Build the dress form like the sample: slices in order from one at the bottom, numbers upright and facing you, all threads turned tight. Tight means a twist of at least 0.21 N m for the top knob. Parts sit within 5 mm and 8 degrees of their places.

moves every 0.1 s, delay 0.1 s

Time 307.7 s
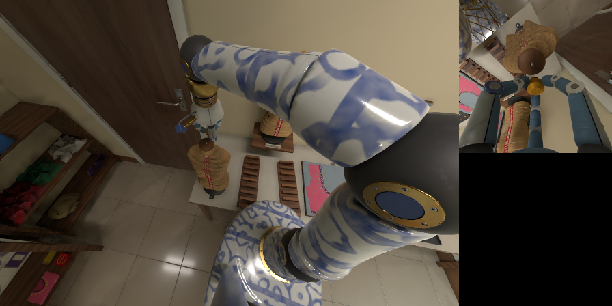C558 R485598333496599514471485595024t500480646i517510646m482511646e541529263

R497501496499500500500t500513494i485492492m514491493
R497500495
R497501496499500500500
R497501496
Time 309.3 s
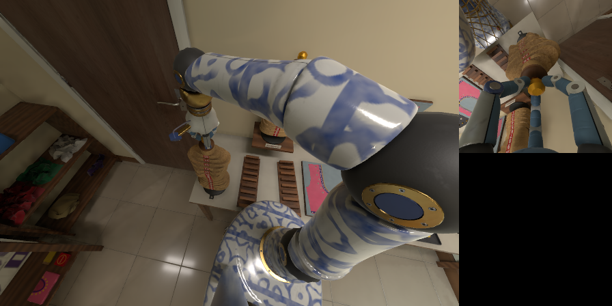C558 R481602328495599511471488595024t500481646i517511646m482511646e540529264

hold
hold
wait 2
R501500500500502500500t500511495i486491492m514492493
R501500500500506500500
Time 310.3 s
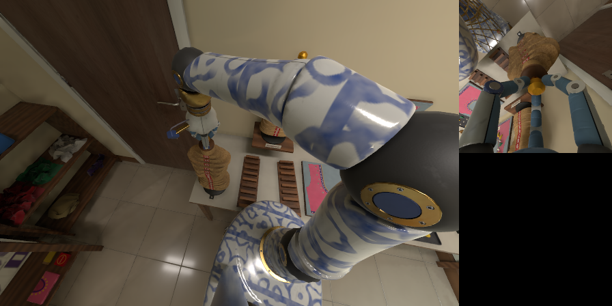C558 R481602328497599511483488598025t500481646i519510646m483512646e540529264

R500500499500518500500
R500500500500518500500
R500500500500518500500
R500500499500518500500
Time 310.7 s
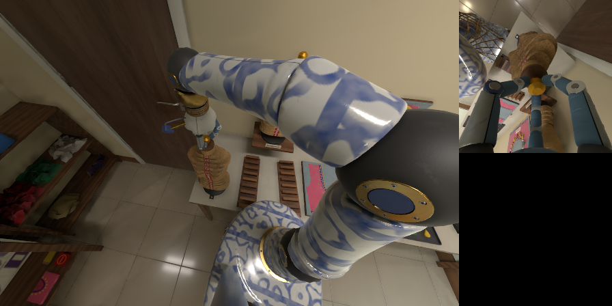C558 R481602328500599512509488599025t500481646i519510646m483512646e539529265

R500500499500518500500
R500500499500518500500
R501500499500518500500
R500500499500518500500i486494494m510491495
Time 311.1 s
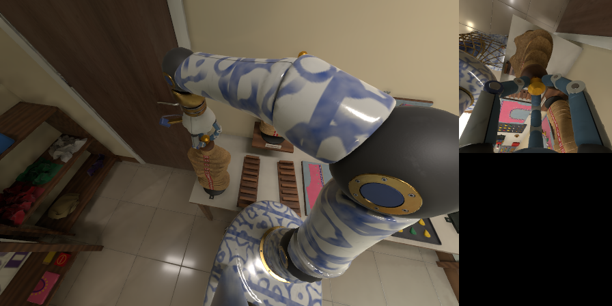C558 R481602328504599511539488591025t500481646i519510646m483512646e538530267

R500500499500519500500
R501500499500519500500i485494493
R500500499500518500500
R500500499500518500500
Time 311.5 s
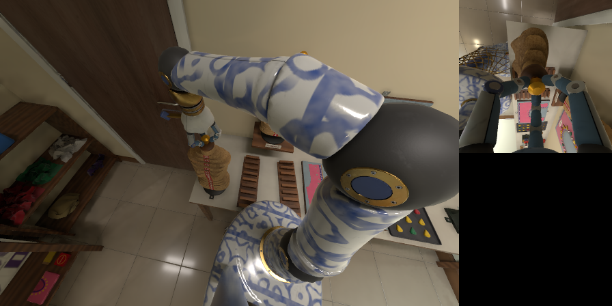C558 R481602328506599510561488579025t500481646i519510646m483512646e537530268

R501500499500518500500
R501500499500518500500
R501500499500518500500
R500500499500518500500
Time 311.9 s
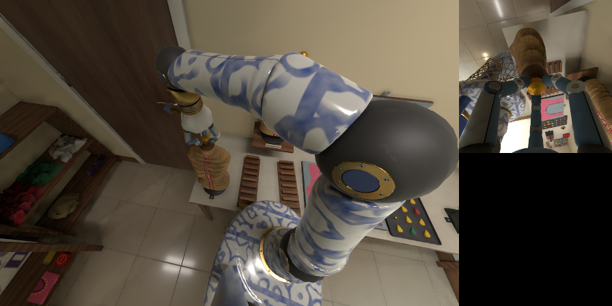C558 R481602328509599508580488559025t500481646i519510646m483512646e536531270

R500500499500518500500
R501500499500519500500
R501500499500519500500
R500500499500518500500
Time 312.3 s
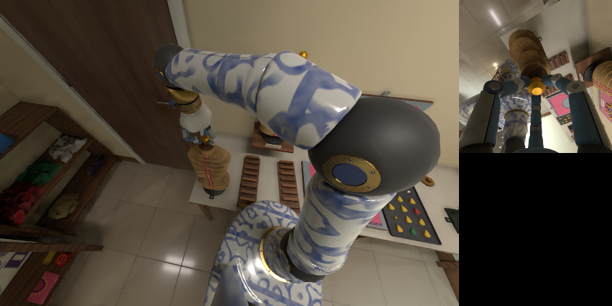C558 R481602328511599505593488535025t500481646i519510646m483511646e535532271

R500500499500518500500
R500500499500518500500
R500500499500518500500
R500500499500518500500
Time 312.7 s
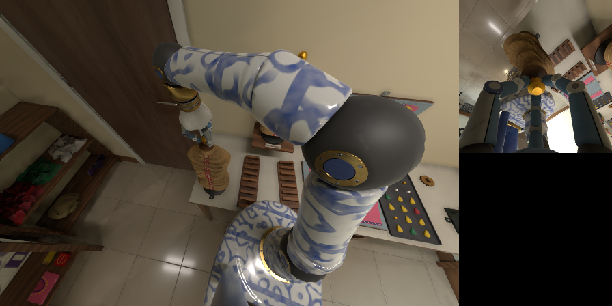C558 R481602329512599502599488508025t500481646i519510646m483511646e533532273

R500500499500518500500
R500501499500518500500i484495493m510491495
R500501499500518500500
R500500499499518501500
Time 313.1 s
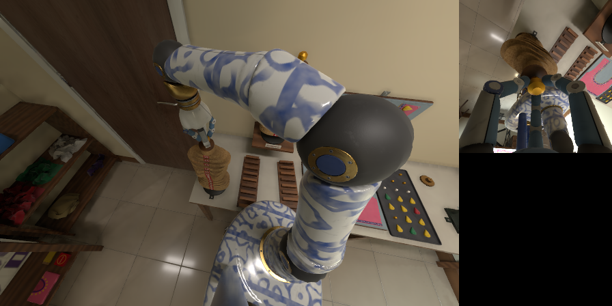C558 R481602329512599499597488480025t500481646i518510646m483511646e532533274

R500500499499518501500
R500501498500517500500
R500501498500511500500
hold
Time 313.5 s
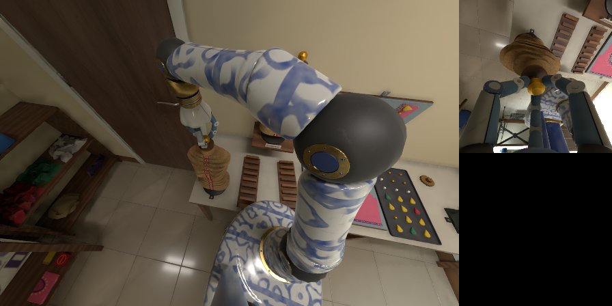C558 R480602329511599496588488455025t500481646i518510646m482511646e532533275

hold
R500498498
R500496498
hold
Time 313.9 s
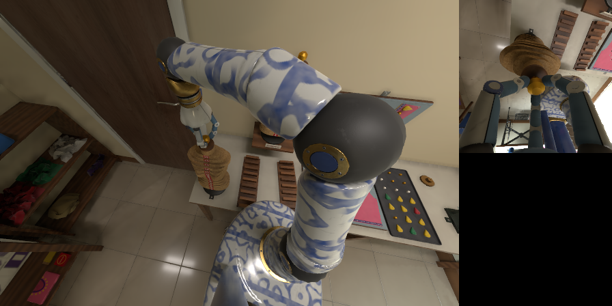C558 R481602329511599495587488452025t500480646i518510646m482511646e532533275

hold
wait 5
R500498498502498503500t500505498i492497497m506496497
R501499498503497506500t500501500i499500500m501500500
R502499498503496507500t500499500i501500500m499500500
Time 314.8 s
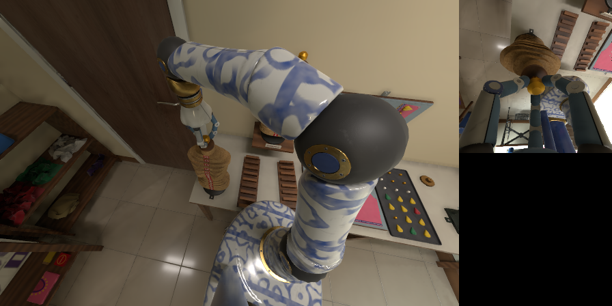C558 R481602329509600496587490452025t500480646i518510646m482511646e533533274

R501500499502493507500t500499500i501501500m498501500
R501500499501475505500t500498499i502502500m498502500
R500500499500456502500
R500500500500448500500
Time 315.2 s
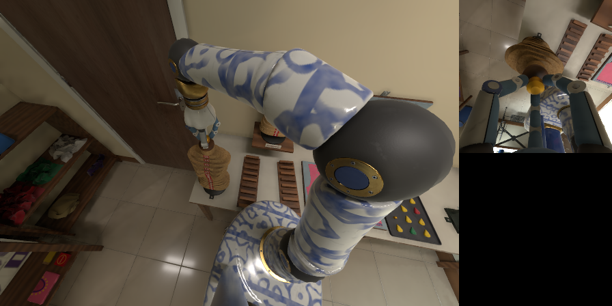C558 R481602329500600500595500470029t500477647i520511647m480511646e536531270

R500500500500447500500
R500500500500447500500t500499500m499500500
R500500500500447500500i501500500
R500499500500446500500t500499501
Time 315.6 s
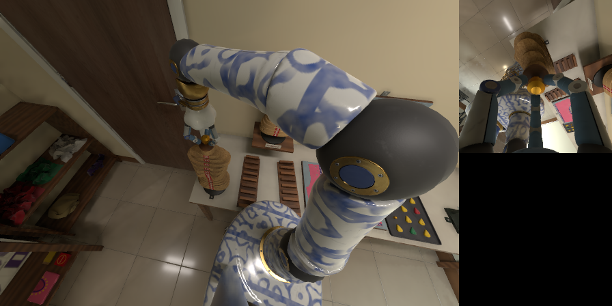C558 R481602329500600500588500547032t500476646i521512647m479512646e536531270

R500499500500446500500t500499501
R501500500500447500500
R500500500500447500500e505501505
R500500500500446500500
